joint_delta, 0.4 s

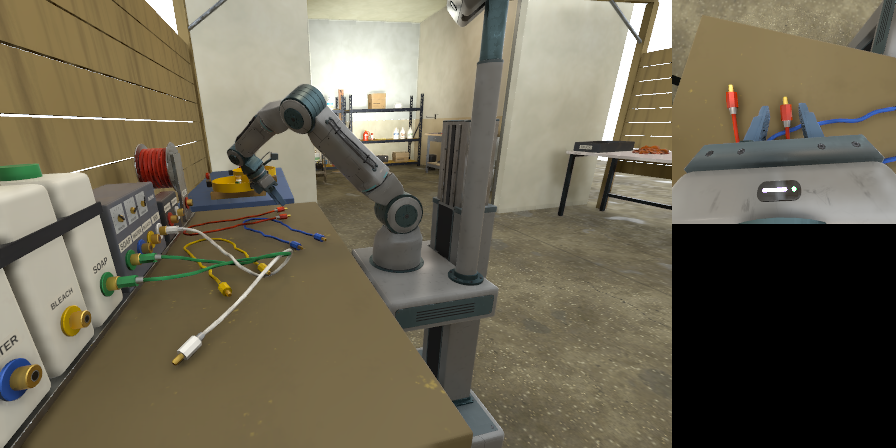R joints 0 38 -50 93 -2 75 114, 389 -339 74, -52 -18 -84, -34 94 1, 42. Torso joints 410. Base. Camera 410 800 350, -19 -93 -32, -98 21 -3

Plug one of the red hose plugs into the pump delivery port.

R511517515539526442504500 B500500500
